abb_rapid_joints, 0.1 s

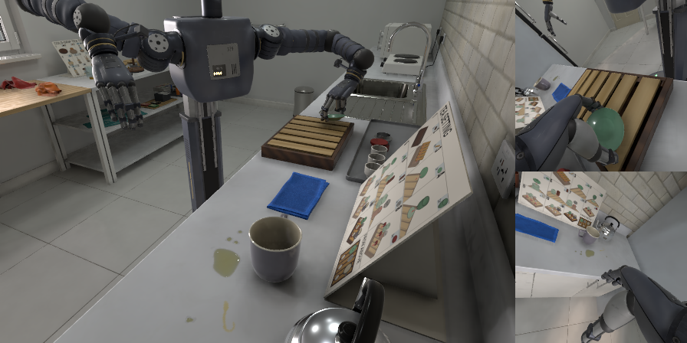R joints 34 123 -31 129 101 -45 26, 388 -412 1125, 0 0 -100, 100 0 0, 96, tips 15 -12 123, 21 106 124, 4 106 125, -13 107 122, -28 104 102. L joints 53 87 -60 115 120 -69 -69, 370 320 980, 0 0 -100, 0 100 0, 80, tips 15 1 125, 24 -96 126, 7 -92 125, -11 -42 57, -22 -41 52. Torso joints 716. Base. Camera 1137 -576 1364, -71 51 -48, 58 82 0
T_ROB_R: MoveAbsJ [34.2,123.2,-30.6,129.1,100.6,-44.9,26.1], vmax, fine, tool0;
T_ROB_R: g_MoveTo 96.0;
T_ROB_R: Set_thumb [14.9,-12.0,123.1];
T_ROB_R: Set_index [21.1,105.6,124.2];
T_ROB_R: Set_middle [3.9,106.3,125.3];
T_ROB_R: Set_ring [-12.5,106.7,121.6];
T_ROB_R: Set_little [-28.2,104.4,102.2];
T_ROB_L: MoveAbsJ [53.2,86.8,-59.7,115.5,120.1,-69.3,-69.5], vmax, fine, tool0;
T_ROB_L: g_MoveTo 79.8;
T_ROB_L: Set_thumb [14.9,0.9,125.1];
T_ROB_L: Set_index [23.9,-95.8,125.9];
T_ROB_L: Set_middle [6.6,-92.0,125.2];
T_ROB_L: Set_ring [-10.5,-42.0,57.2];
T_ROB_L: Set_little [-21.9,-41.3,52.0];
Set_torso [715.6];
Set_base [0.0,0.0,0.0];

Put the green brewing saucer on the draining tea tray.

T_ROB_R: MoveAbsJ [34.3,123.3,-30.7,129.1,100.6,-44.9,26.1], vmax, fine, tool0;
T_ROB_L: MoveAbsJ [53.2,86.7,-59.6,115.3,120.3,-69.4,-69.5], vmax, fine, tool0;
T_ROB_L: g_MoveTo 64.9;
T_ROB_L: Set_thumb [14.9,-3.5,125.5];
T_ROB_L: Set_index [23.7,-93.7,126.3];
T_ROB_L: Set_middle [6.7,-89.8,125.2];
T_ROB_L: Set_ring [-10.2,-41.7,57.3];
T_ROB_L: Set_little [-21.4,-41.3,51.9];
Set_base [0.2,0.0,0.0];
